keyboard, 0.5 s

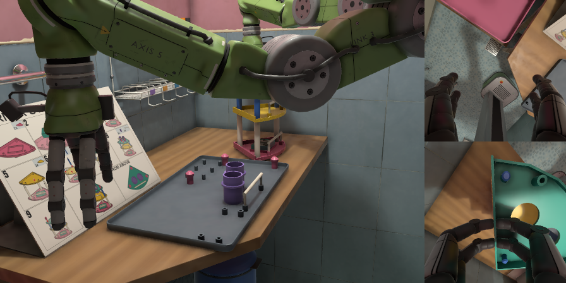R 132 177 1382, 1 100 -5, 32 -5 -95, 0, tips 18 -7 130, 18 7 130, -18 7 130, -18 -7 130. L -182 212 517, 0 100 0, -10 0 99, 126, tips 18 74 147, 18 -74 147, -18 -74 147, -18 74 147. Base. Camera 409, -1 27 96, 100 4 0

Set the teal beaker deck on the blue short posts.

R> f4 w1 thumb 0 -11 7 index 0 22 17 middle 0 21 16 ring 0 -22 16
